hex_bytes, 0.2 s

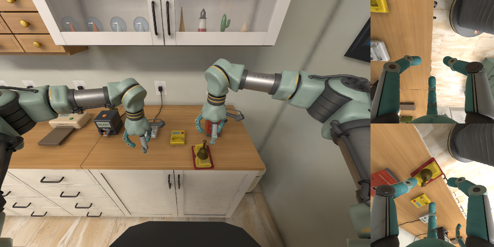R 105 378 404, 0 100 0, -88 0 -48, 70, tips 0 -43 147, 37 22 147, -37 21 146. L -185 427 387, -6 100 0, 54 3 -84, 52, tips 0 34 146, 30 -17 146, -30 -17 146. Camera 592, 0 63 78, 100 0 0

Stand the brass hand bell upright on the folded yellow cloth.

done
